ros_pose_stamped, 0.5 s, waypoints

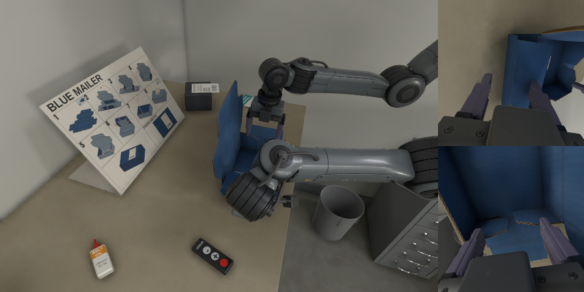R 567 -58 76, 1 1 -100, 100 2 1, 85. L 556 195 63, 11 -61 -79, -3 -79 61, 58. Base. Camera 499 599 582, 24 -71 -66, -94 -33 2
right_pose: {position: {x: 0.5674, y: -0.0577, z: 0.0764}, orientation: {x: 0.702, y: 0.713, z: 0.005, w: 0.000}}
right_gripper: {position: 0.0852}
left_pose: {position: {x: 0.5558, y: 0.1946, z: 0.0631}, orientation: {x: 0.945, y: 0.006, z: 0.059, w: 0.321}}
left_gripper: {position: 0.0575}
base: {forward: 0.0000, left: 0.0000, turn_left: 0.000}

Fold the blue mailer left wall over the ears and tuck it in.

right_pose: {position: {x: 0.5636, y: -0.0581, z: 0.0688}, orientation: {x: 0.701, y: 0.713, z: 0.005, w: 0.000}}
left_pose: {position: {x: 0.5562, y: 0.1569, z: 0.0736}, orientation: {x: 0.973, y: 0.011, z: 0.057, w: 0.222}}
base: {forward: 0.0000, left: -0.0003, turn_left: 0.000}
